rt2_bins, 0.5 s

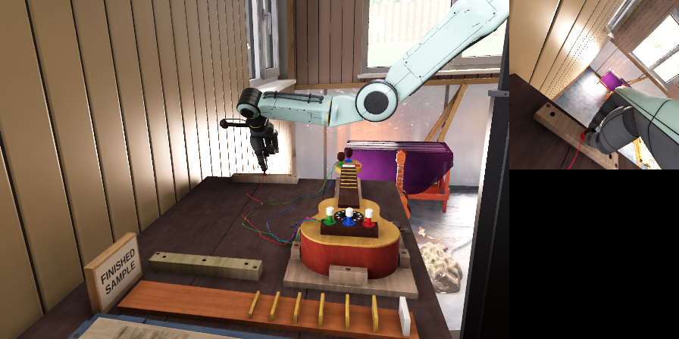R 391 -582 63, -10 -1 -99, -70 -71 8, 0, tips 20 43 149, 22 68 151, 8 53 89, -13 48 79. Base. Camera 1000 447 397, -47 -84 -28, -87 50 -5

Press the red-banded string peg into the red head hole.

0 128 128 148 128 128 128 255 129 137 124 130 119 124 128 128 125 128 128 125 128 128 128
